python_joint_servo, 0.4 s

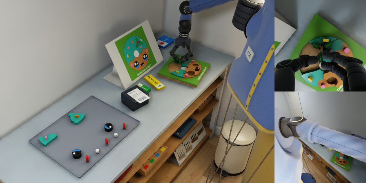R joints 96 127 -120 115 -68 -15 -94, 150 -787 66, 1 -2 -100, -98 18 -1, 8, tips 0 -17 159, 15 14 160, -15 12 160. Torso joints 854. Camera 851 949 1276, -18 -76 -63, -98 22 1
arm.servo_j([1.684, 2.223, -2.097, 2.002, -1.184, -0.264, -1.636])
arm.gripper.move(0.008)
arm.move_thumb(0.000, -0.017, 0.159)
arm.move_index(0.015, 0.014, 0.160)
arm.move_middle(-0.015, 0.012, 0.160)
torso.move(0.854)

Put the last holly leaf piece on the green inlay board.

arm.servo_j([1.687, 2.219, -2.110, 1.995, -1.173, -0.266, -1.632])
arm.gripper.move(0.000)
arm.move_thumb(0.000, -0.012, 0.156)
arm.move_index(0.015, 0.010, 0.158)
arm.move_middle(-0.015, 0.010, 0.159)
